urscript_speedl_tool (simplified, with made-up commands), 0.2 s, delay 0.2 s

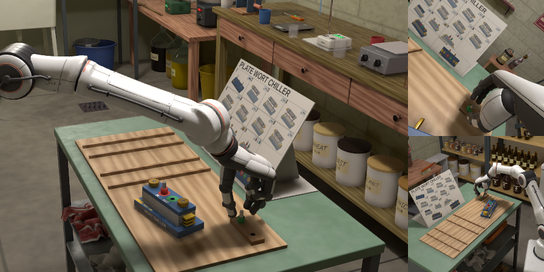R 112 742 1276, -2 100 0, 84 2 54, 33, tips 21 39 177, 34 93 178, 9 94 178, -14 57 94, -30 55 85. Base. Camera 806, 1 40 92, 100 -3 0

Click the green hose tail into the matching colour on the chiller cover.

speedl(in_tool([0.001, 0.001, 0.034, 0.00, 0.00, 0.00]), a=5)
rq_move(193)
set_thumb([0.000, 0.000, 0.000])
set_index([0.000, 0.000, 0.000])
set_middle([0.000, 0.000, 0.000])
set_ring([0.000, 0.000, 0.000])
set_little([0.000, 0.000, 0.000])
set_base([0.000, 0.000, 0.00])
